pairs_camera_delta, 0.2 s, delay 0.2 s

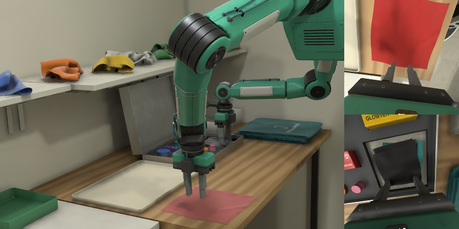R 225 106 2054, 4 98 20, 47 -20 86, 65. L 67 222 1383, 8 96 27, 85 8 -52, 34. Base. Camera 585, -4 -98 -21

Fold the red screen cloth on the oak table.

R: position x=+7 y=-35 z=-23 rotation rx=-0.1 ry=-2.0 rz=-0.4 | L: position x=+0 y=+0 z=+0 | base forward=+0 left=+0 turn_left=+0.0
